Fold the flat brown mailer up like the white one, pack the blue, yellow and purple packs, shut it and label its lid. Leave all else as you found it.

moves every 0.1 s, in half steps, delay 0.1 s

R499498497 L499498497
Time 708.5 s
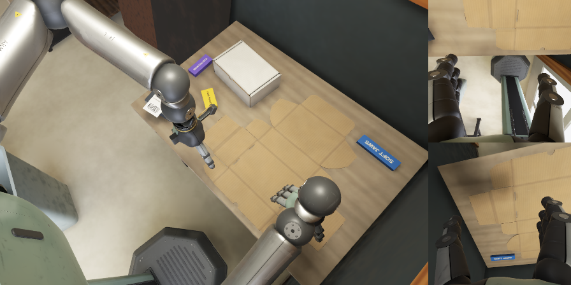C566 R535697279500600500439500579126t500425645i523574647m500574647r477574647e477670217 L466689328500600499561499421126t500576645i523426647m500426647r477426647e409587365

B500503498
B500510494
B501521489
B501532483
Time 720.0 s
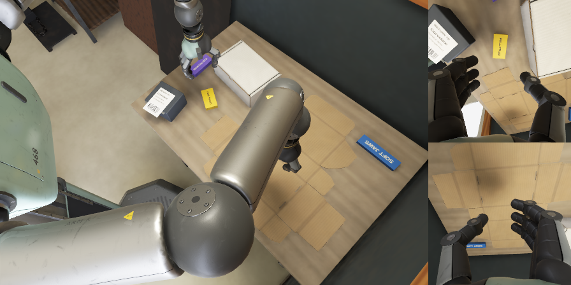C566 R524687315500600500431500573038t500471645i523527646m500527646r477527646e488581258 L468692402500600500597500525069t500544645i523457647m500457647r477458647e407592432

R498548500e500550510 L498546498e505544497
R498548498e500550510 L498546498e505546497
R496540497e500546508 L498540498e504544499
R496530497e499538506 L498530498e504536499
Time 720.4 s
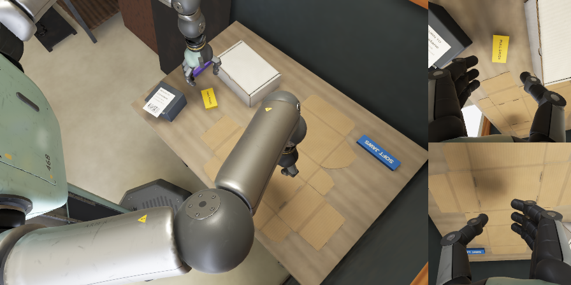C566 R525698316500600500431500573038t500471645i523527646m500527646r477527646e488591258 L468702402500600500597500525069t500544645i523457647m500457647r477458647e407601432

R496534497e498542508 L498534498e504538499
R496542497e500550508 L498542498e505544497
R498538498e500546508 L498538498e505540497
R500534498e498540508 L500534500e504536499
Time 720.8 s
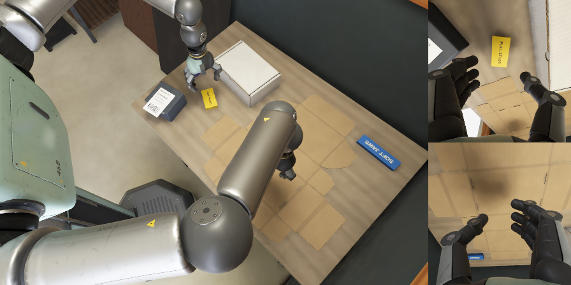C566 R524706315500600500431500573038t500471645i523527646m500527646r477527646e488600258 L468711402500600500597500525069t500544645i523457647m500457647r477458647e407610432

R498538498e498542508 L498536498e502540498
R496542497e498548508 L496542497e502546498
R496540497e499548506 L498540498e502546498
R498530498e499542506 L498530498e502540498
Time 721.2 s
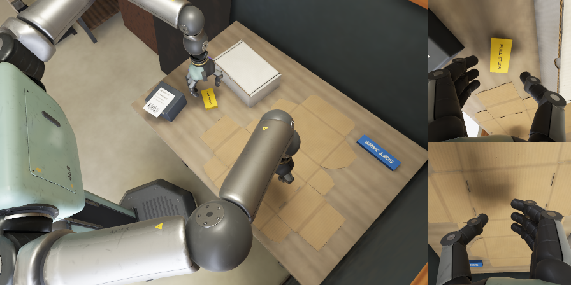C566 R524715316500600500431500573038t500471645i523527646m500527646r477527646e488609258 L468720402500600500597500525069t500544645i523457647m500457647r477458647e407619432

R498518498e499530506 L498518498e504526501
hold
hold
hold
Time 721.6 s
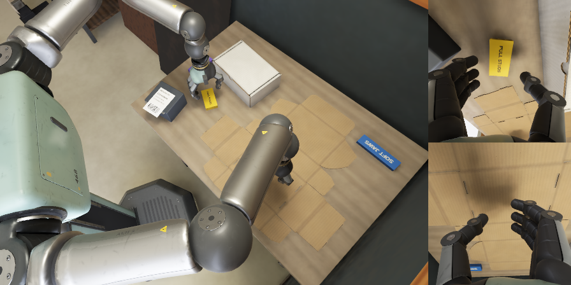C566 R524717316500600500431500573038t500471645i523527646m500527646r477527646e488612258 L468722402500600500597500525069t500544645i523457647m500457647r477458647e406622432

hold
hold
L500524500
L502548502
L502560502500498500500
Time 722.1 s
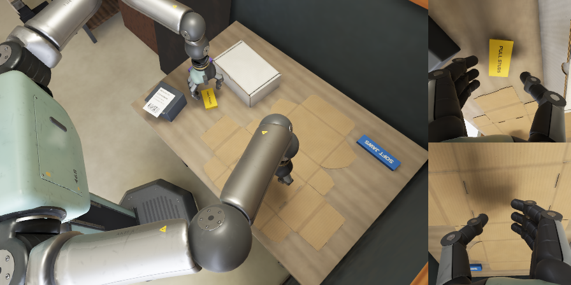C566 R524718316500600500431500573038t500471645i523527646m500527646r477527646e488612258 L468724402500600500597500525069t500544645i523457647m500457647r477458647e407623432

L500558500
L496548497
L498534498
L498518500
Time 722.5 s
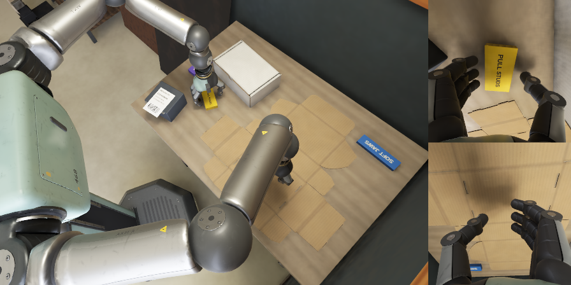C566 R524718316500600500431500573038t500471645i523527646m500527646r477527646e488612258 L468738403500600500597500526069t500544645i523457647m500457647r477458647e409631430

hold
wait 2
Lt500497500i500503500m500503500r500503500
Lt500496500i500505500m500505500r500505500
Lt500496500
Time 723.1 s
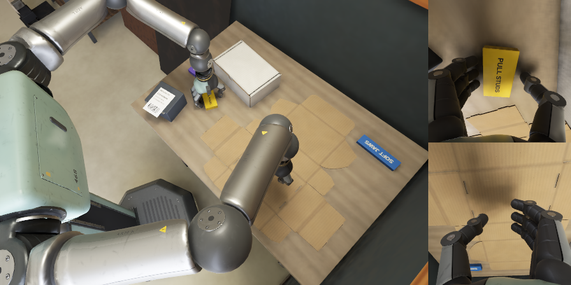C566 R524718315500600500431500573038t500471645i523527646m500527646r477527646e488612258 L468739403500600500597500526067t500543645i523458647m500458647r477459647e409631430

Lt500495500i500505500m500505500r500505500
Lt500495500i500505500m500505500r500505500
Lt500495500i500505500m500505500r500505500
Lt500495500i500505500m500505500r500505500
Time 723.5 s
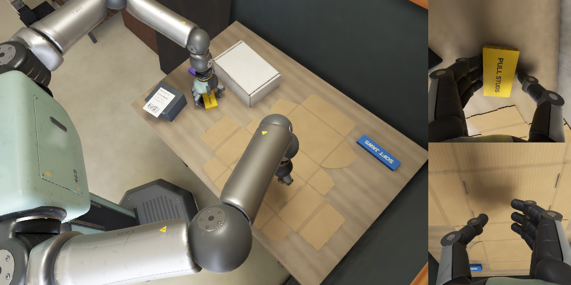C566 R524718315500600500431500573038t500471645i523527646m500527646r477527646e488612258 L468739403500600500597500526057t500539645i523464647m500464647r477465647e409631430

L498498498t500495500i500505500m500505500r500505500
Lt500495500i500505500m500505500r500500499
Lt500494500i500505500m500505500r500499500
Lt500499500i500501500m500501500r500498500
